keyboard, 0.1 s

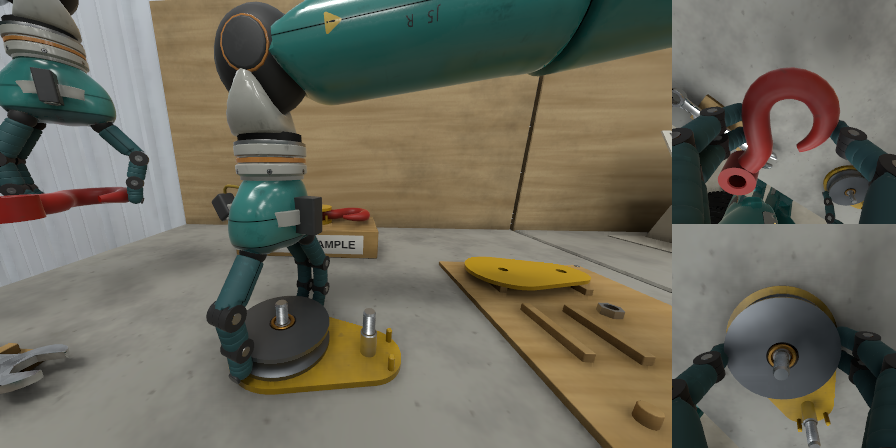R -55 156 202, 0 100 0, 44 0 90, 88, tips 0 -55 146, 12 50 147, -12 50 147. L -323 35 291, 1 100 -1, 81 0 59, 68, tips 0 47 145, 12 -39 147, -12 -38 147. Base. Head 4 14. Camera 175, 0 24 97, 100 0 0

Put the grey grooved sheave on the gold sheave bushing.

R> f3 s1 x14 thumb 0 -4 2 index 0 4 0 middle 0 3 0 L> x15
